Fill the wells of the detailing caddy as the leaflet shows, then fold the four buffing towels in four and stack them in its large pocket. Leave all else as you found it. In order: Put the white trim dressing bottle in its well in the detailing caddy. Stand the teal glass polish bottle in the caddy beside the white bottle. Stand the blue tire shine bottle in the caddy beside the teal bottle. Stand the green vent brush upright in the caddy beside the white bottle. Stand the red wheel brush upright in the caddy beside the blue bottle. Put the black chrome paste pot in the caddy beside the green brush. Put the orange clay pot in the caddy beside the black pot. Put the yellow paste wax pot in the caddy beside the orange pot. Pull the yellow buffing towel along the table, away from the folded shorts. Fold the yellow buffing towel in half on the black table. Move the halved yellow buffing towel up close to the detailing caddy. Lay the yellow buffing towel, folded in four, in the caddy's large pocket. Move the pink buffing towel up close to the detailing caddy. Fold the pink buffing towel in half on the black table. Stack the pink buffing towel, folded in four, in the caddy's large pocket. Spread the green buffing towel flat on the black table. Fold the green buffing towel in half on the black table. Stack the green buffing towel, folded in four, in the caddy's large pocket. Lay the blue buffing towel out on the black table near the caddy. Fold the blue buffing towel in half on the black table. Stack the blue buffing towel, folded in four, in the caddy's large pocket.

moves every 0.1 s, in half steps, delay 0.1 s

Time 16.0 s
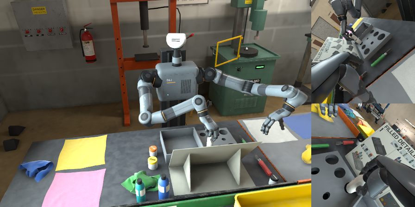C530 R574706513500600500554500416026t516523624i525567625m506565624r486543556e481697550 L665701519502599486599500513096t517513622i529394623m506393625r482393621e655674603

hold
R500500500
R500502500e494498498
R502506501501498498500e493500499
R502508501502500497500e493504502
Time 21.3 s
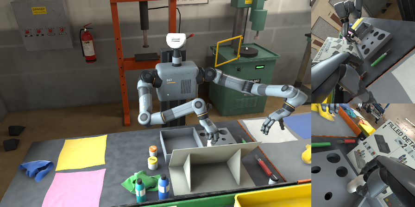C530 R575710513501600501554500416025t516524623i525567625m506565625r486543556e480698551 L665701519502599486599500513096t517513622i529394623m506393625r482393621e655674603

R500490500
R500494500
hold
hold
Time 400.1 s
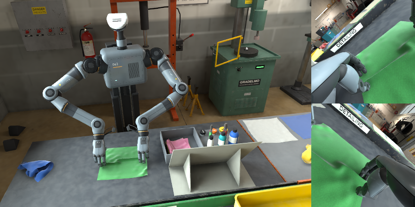C530 R417734496500600500508500400025t516522624i525564625m506565624r487540566e338652555 L473734500500600500492500600025t517475624i525435625m506434624r487460567e536667586

Ri499494500m500495500 Lt500495500i500505500
Rt500506500i499494500m500495500 Lt500495500i500505500m500505500
Rt500506500i499493500m500495500 Lt500495500i500505500m500505500
Rt500506500i499493499m500495500 Lt500494500i499505500m500505500
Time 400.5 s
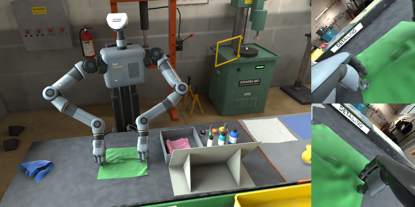C530 R417734496500600500508500400014t516528624i524557625m506559625r487540566e338652555 L473734500500600500492500600014t516470624i525440625m506439624r487460567e536667586

Rt500506500i499493499m500495500 Lt500494500i499506500m500505500
Rt501506500i499494499m500495500 Lt500494500i499506500m500505500
R498508499t501506500m500495500 Lt501494500i499506500m500505500
Rt501502500m500494500 Lt501493500i499507499m500505500
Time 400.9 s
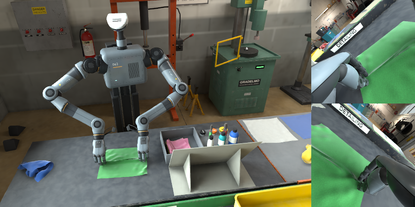C530 R417734496500600500508500400003t516532624i524551625m506554625r487540566e338652555 L473734500500600500492500600003t516465624i524446625m506445625r487460567e536667586

Rm500494499 Lm500506499
Rt501510498i500496499m500496498 Lt500497498m500506499
Rt502521493i499491496m500493495r500500498 Lt501489497i500505498m500504498
Rt503530489i499487494m500489493r500500497 Lt502478493i499509497m500508496r500500498
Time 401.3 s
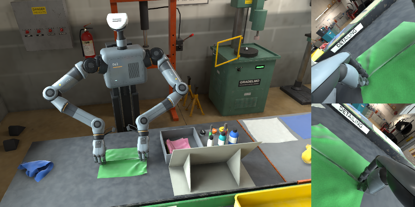C530 R417734496500600499508499400002t516532625i524550625m506551625r487540566e338652555 L473734500500600500492500600000t516466625i524450625m506448626r487460567e536666586

Rt504531487i499485493m500487492 Lt504468488i499513494m500512493r500500497
Rt504529488r500500497 Lt505466486i499514494m500513492
Rr500500497 Lr500500497
Lr500500497
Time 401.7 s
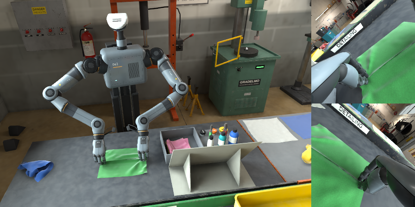C530 R417734496500600499508499400000t516535624i524551625m506551625r487540563e338652555 L473734500500600500492500600000t516462625i524450625m506449625r487460564e536666586

Rr500500497
Lr500500497
Rr500501497
Lr500500497
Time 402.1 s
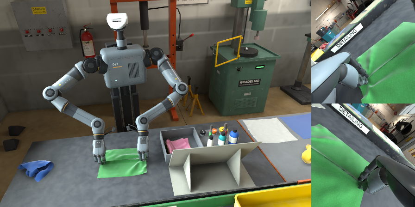C530 R417734496500600499508499400000t516535624i524551625m506551625r487540559e338652555 L473734500500600500492500600000t515462625i524451624m506449625r487460560e536666586

Rr500501498 Lr500499497
R499508502r500501499 L503508500
R499504502r500501499 L503504500
R497498500r500501499 L503496500r500499499
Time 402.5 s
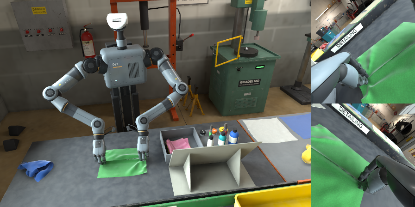C530 R417734496500600499508499400000t516535624i524551625m506551625r487542557e338652555 L473734500500600500492500600000t515462625i524451624m506449625r487459557e536666586

R497488500r500501499 L504488498m500512493r500498499
R498478499 L503480500t505470487
R498472499 L503472500
R500468500 L504468501
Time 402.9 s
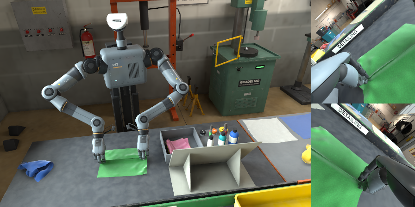C530 R417731496500600500508500400000t516535624i524551625m506551625r486543556e337650555 L473731500500600500492500600000t515461624i523453624m506450624r486457556e537666586

R500468500 L504468501e512482494
R500466500 L503466502
R501460498 L503460502
R501456498500498500500 L506456502500498500500
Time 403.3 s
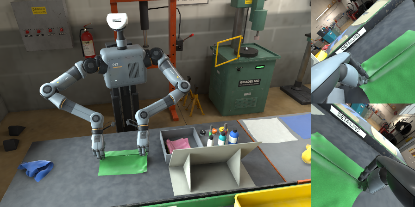C530 R417723496500600500508500400000t516535624i524551625m506551625r486543556e336647555 L473723500500600500492500600000t515461624i523453624m506450624r486457556e539663585

R504452498500496500500e493468492 L507452503500496500500
R507450498e495468491 L509450505
R507450498502498501500 L509450505501496498500
R507452498502496501500 L509450505
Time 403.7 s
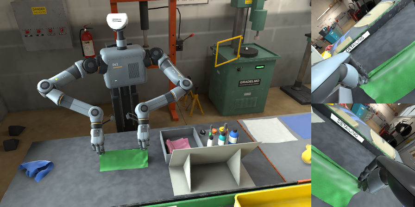C530 R419713496501600500510500400000t516535624i524551625m506551625r486543556e334641553 L475713501500600500490500600000t515460624i523453624m506450624r486457556e542659585

R508452499 L512452507
R514454501500498500500 L518456507500498500500e517478501
R517458501500498500500 L519460508500496500500e519476502
R522464502500498500500 L523464506
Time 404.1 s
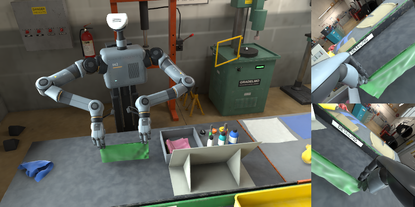C530 R421703496500600500512500401000t516535624i524551625m506551625r486543556e334636552 L477702502500600500488500599000t515460624i523453624m506450624r486457556e545656585

R522468502500498500500 L525468507
R519472502 L521474506501498498500
R512480502 L513482506
R507490501499498502500 L507490503
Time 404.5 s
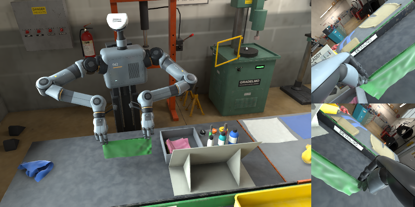C530 R426696496501600500513500401000t516535624i524551625m506551625r486543556e336635550 L482696503500600500486500599000t515460624i523453624m506450624r486457556e549652587

L504496501
R500500500
hold
hold
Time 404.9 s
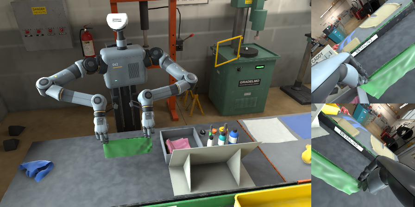C530 R426695496500600500514500401000t516535624i524551625m506551625r486543556e336635549 L482695504500600500486500599000t515460624i523453624m506450624r486457556e550651587

hold
hold
hold
hold
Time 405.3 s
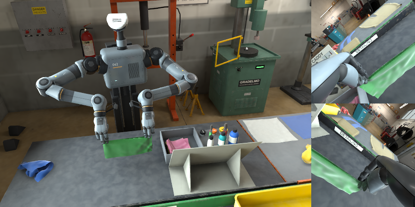C530 R426695496500600500514500401000t516535624i524551625m506551625r486543556e336635549 L482695504500600500486500599000t515460624i523453624m506450624r486457556e549651587

hold
hold
hold
hold
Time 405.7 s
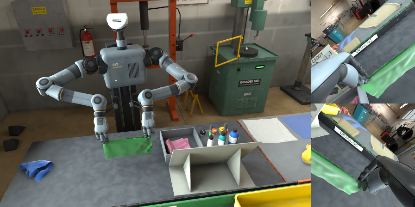C530 R426695496500600500514500401000t516535624i524551625m506551625r486543556e336635549 L482695504500600500486500599000t515460624i523453624m506450624r486457556e549651587

hold
hold
hold
hold
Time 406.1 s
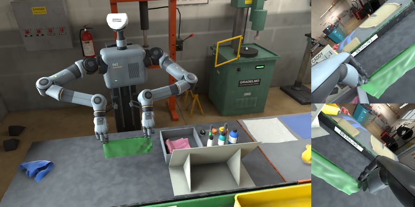C530 R426695496500600500514500401000t516535624i524551625m506551625r486543556e336635549 L482695504500600500486500599000t515460624i523453624m506450624r486457556e549651587

hold
R499502507504500501500 L501502508504500501500
R498504516512500502500 L500504516510500500500
R495506529519500502500 L499506527519500502500
R493506538526500503500 L494508539525500504500
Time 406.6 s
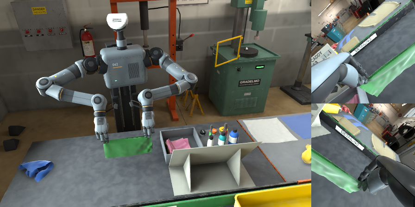C530 R426695498500600504514504401000t516535624i524551625m506551625r486543556e336635549 L482695506500600504486496599000t515460624i523453624m506450624r486457556e550651587

R492508542530500504500 L494508546530500504500
R491510547532500505500e502482494 L495510547533502503500
R493512548532500505500 L495512545532502505500
R493514543529500505500 L496516543530500504500
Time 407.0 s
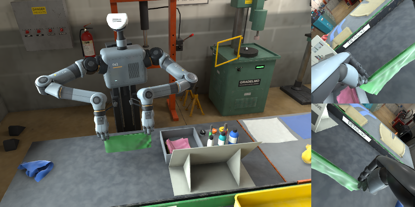C530 R425697508497597524513524404000t516535624i524551625m506551624r486543556e336632548 L481697516496597524487475596000t515460624i523453624m506449624r486457556e550651587

R495520532525500504500m500488493 L497522533524500502500
R497526520520500503500 L498526522519500502500
R498532506513500503500 L501530506513500503500
R499532492507500501500 L502532491507500501500
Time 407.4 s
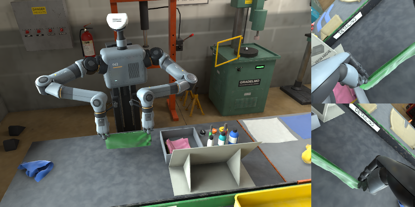C530 R424701516495591542512542410000t516535624i524551625m506551624r486543556e337633547 L480701523494591541488458590000t515460624i523453624m506449624r486457556e549652587

R500528477504500501500 L505528478
R503524467 L505522468503500500500
R504520463 L507522462
R504518460 L507520459
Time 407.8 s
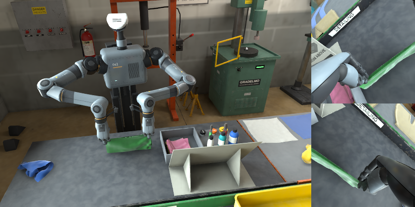C530 R424707512494589545512545412000t516535624i524551625m506551624r486543556e340637545 L480707519494589545488455588000t515460624i523453624m506449625r486457556e546653584

R504520460 L506520461e485496480
R506524461 L507524462
R504528463 L507528462
R504530463 L506530464
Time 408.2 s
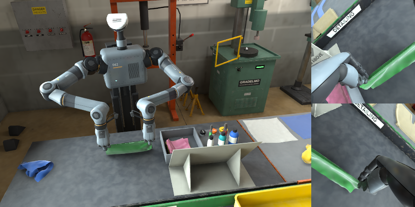C530 R425711503494589545512546412000t516535624i524551625m506551624r486543556e344640542 L481711511494589545488454588000t515460624i523453624m506449625r486457556e542653580

R503530464 L507532465
R503532464 L507534465
R503534464 L506534467
R503532467 L506532467
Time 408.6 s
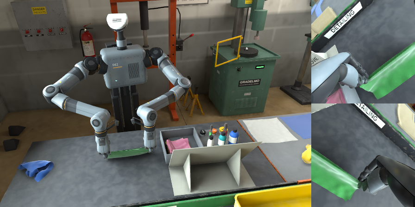C530 R426718495494589545512546412000t516535624i524551625m506551624r486543556e348645540 L482718503494589545488454588000t515460624i523453624m506449625r486457556e537654577

R503530467 L505530465
R503530467 L506530467
R503530467 L507530469
R504526470 L505528471
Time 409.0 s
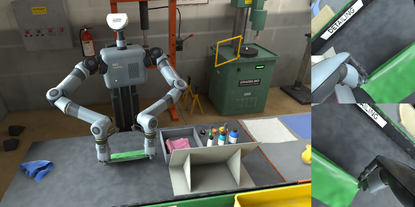C530 R427724488494589545512546412000t516535624i524551625m506551624r486543556e353648538 L483724496494589545488454588000t515460624i523453624m506449625r486457556e531655573

R501520473 L504520473
R500514477 L504514475
R501508483 L505508484
R502506488 L503506490
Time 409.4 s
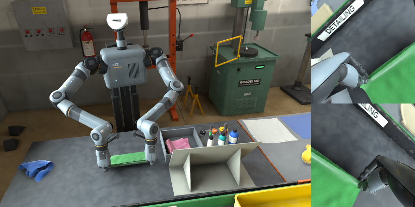C530 R428729482494589545512546412000t516535624i524551625m506551624r486543556e358651536 L484729490494589545488454588000t515460624i523453624m506449625r486457556e525656570

hold
hold
hold
R498500499t503524490i499488495m500491494r500500501 L501500498t505476490i499509496m500509495r500501501
R498498496t502508497i500503500m500504499r500498504 L502500497t503494497i501494501m500496499r500502504
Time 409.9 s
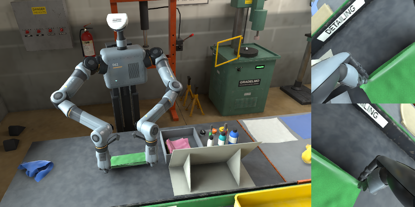C530 R429729481494589545512545412000t516535624i524551625m506551624r486543556e359651536 L484729489494589545488455588000t515460624i523453624m506449625r486457556e524655569

R499498494t501489499i502517501m500519500r500497507 L501498496t502515499i502478501m500480500r500503509
R499498494t501482500i502524500m500524501r500499505 L501496496t502523500i503472501r500501507
R502496494t500478501i502522499m500521501r500500506e504494495 L499496494i502476499m500479500r500500506
R502492494498500499500t500488501m500510500r500500505e501490496 L501494493m500489500r500500503
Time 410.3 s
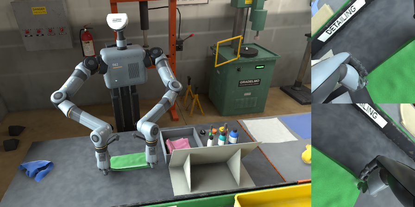C530 R428729480494589545512545412019t517529623i525564626m506566624r487540562e359651536 L485729488494589545488455588017t517469623i525437626m506435624r487460563e523655569

R501484493496500499500i500504499 L501488493496500499500
R502476494491500498500 L501480493491500498500i500499500
R501470496487500497500 L501474496488500498500
R501470498486498499500 L500470497487502500500
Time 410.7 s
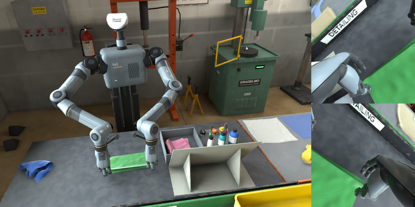C530 R429726478494591542512542410042t517517624i526576624m506576624r487540567e358649535 L485726486495591542487458590042t517483624i526424625m506424624r487460566e524654569

R504468508484492498500 L497468500486506499500
R505466519484486498500 L495466503483510499500e536490513
R504466527485482496500 L491464508483518499500
R506468531485478496500 L487464510483522499500
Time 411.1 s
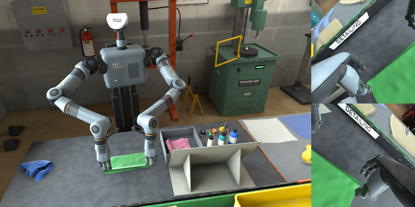C530 R429719479494595530518531407042t517517624i526576624m506576624r487540567e353646537 L484720485497595532491468594043t517483624i526424625m506424624r487460566e531653571

R506474528487480497500 L487470510487522500500
R505480522491484498500 L491478508490518500500
R501488511 L496488505
R500498503
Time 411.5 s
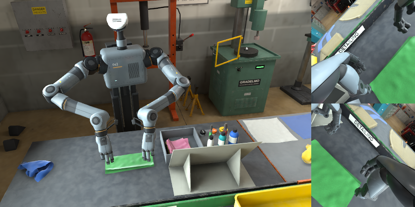C530 R431713485493598520532521408042t517517624i526576624m506576624r487540567e347643541 L482713487502598521506479598043t517483624i526424625m506424624r487460566e536652574

L500500500500500500500
R500500500500500500500
L500500500
Rt500498499i500502500m500502500 Lt500502500i500498500m500498500
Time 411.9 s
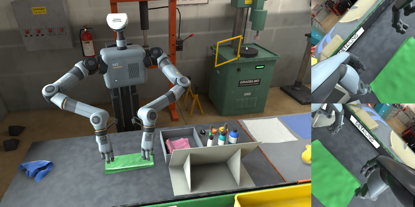C530 R431713485493598520533521408042t517517624i526576624m506576624r487540567e347643541 L482713487502598521507479598043t517483624i526424625m506424624r487460566e537652575

R502502504498496499500t500496499i500504500m500504500 L497500500499504502500t500504500i500496500m500496500
R504502508497490498500t500497500 L494502501498510503500
R506504518498482496500 L492502501496518502500
R508504525497474495500 L486502502493526502500
